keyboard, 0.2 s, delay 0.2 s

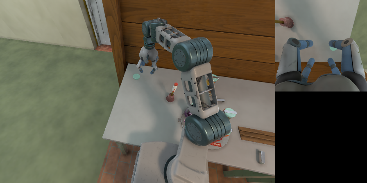R 65 580 594, 0 100 -1, -55 1 83, 74, tips 0 -47 157, 46 0 157, 0 47 157, -46 0 157. Base. Camera 757, 0 82 57, 100 0 0

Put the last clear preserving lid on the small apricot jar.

> a24 f29 w23
